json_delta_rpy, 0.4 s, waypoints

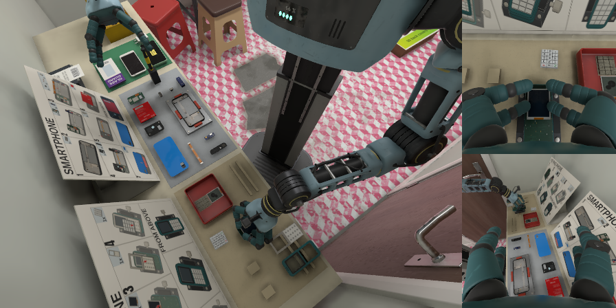R 303 -394 336, 49 70 -52, 80 -59 -5, 112, tips 19 -66 131, 19 66 131, -19 66 131, -19 -66 131. L 475 74 44, 55 -24 -80, -41 -91 0, 15, tips 19 16 108, 19 -15 107, -19 -20 110, -19 20 110. Base. Camera 555 103 736, -35 -25 -90, -54 84 -3

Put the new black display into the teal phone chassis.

{"right": {"position": {"x": 0.1, "y": 0.2, "z": 0.0}}, "left": {"position": {"x": 1.8, "y": 0.4, "z": -9.0}, "grip": 0.13, "thumb": {"thumb_x": 0.0, "thumb_y": -0.3, "thumb_z": 0.1}, "index": {"index_x": 0.0, "index_y": -0.1, "index_z": -0.1}, "middle": {"middle_x": 0.0, "middle_y": 4.9, "middle_z": -2.9}, "ring": {"ring_x": 0.0, "ring_y": -5.0, "ring_z": -2.9}}, "base": {"forward": 0.1, "left": -0.1, "turn_left": 0.0}}
